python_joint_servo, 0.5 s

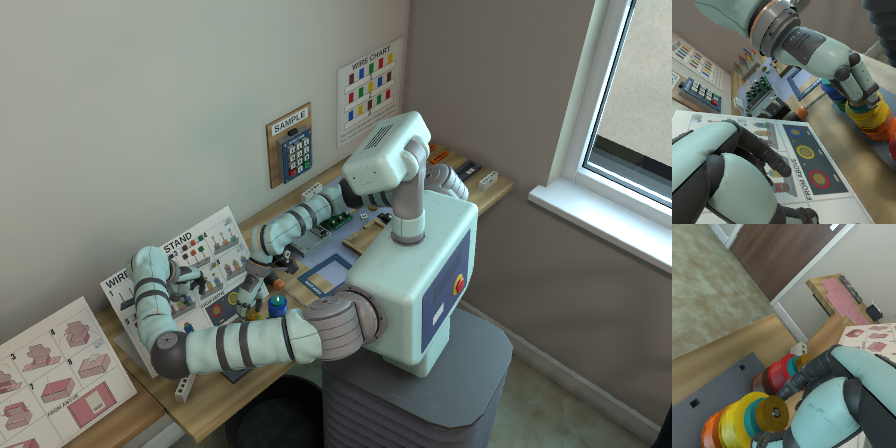R joints 61 25 -66 98 84 -67 10, 390 82 114, 0 0 -100, 8 100 0, 21, tips 12 16 105, 13 63 106, 5 36 62. L joints 68 53 -63 82 134 -77 -41, 510 148 176, 0 0 -100, 9 100 0, 22, tips 13 -15 105, 13 -63 105, 5 -37 62. Torso joints 289. Base. Camera -379 940 1441, 39 -63 -67, -85 -52 0
right.servo_j([1.064, 0.436, -1.144, 1.706, 1.466, -1.166, 0.178])
right.gripper.move(0.021)
right.move_thumb(0.012, 0.016, 0.105)
right.move_index(0.013, 0.063, 0.106)
right.move_middle(0.005, 0.036, 0.062)
left.servo_j([1.188, 0.922, -1.106, 1.427, 2.342, -1.347, -0.709])
left.gripper.move(0.022)
left.move_thumb(0.013, -0.015, 0.105)
left.move_index(0.013, -0.063, 0.105)
left.move_middle(0.005, -0.037, 0.062)
torso.move(0.289)
base.move(0.000, 0.000, 0.000)

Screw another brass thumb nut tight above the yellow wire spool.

right.servo_j([1.063, 0.437, -1.144, 1.710, 1.467, -1.167, 0.182])
right.gripper.move(0.012)
right.move_thumb(0.012, 0.022, 0.105)
right.move_index(0.013, 0.056, 0.106)
right.move_middle(0.005, 0.037, 0.062)
left.servo_j([1.188, 0.921, -1.106, 1.426, 2.343, -1.348, -0.710])
left.move_thumb(0.013, -0.016, 0.105)
